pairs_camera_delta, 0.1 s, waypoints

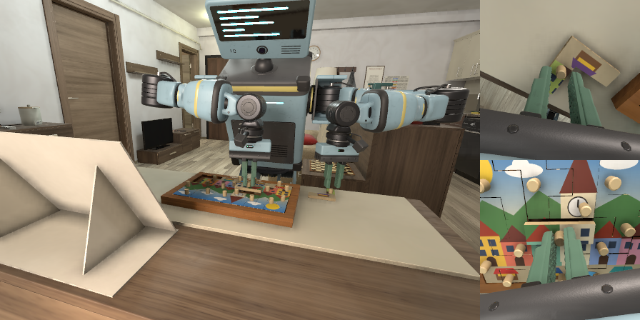R 26 62 658, -3 97 26, -99 -6 10, 11. L 279 70 693, -2 96 27, -100 -1 -6, 21. Base. Camera 296, 2 -96 -26

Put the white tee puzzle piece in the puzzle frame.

R: position x=+0 y=+1 z=+0 rotation rx=-0.1 ry=+0.1 rz=-0.1 grip=-11 | L: position x=+0 y=-1 z=+0 rotation rx=-0.2 ry=-0.5 rz=-0.1 | base forward=+0 left=+0 turn_left=+0.0
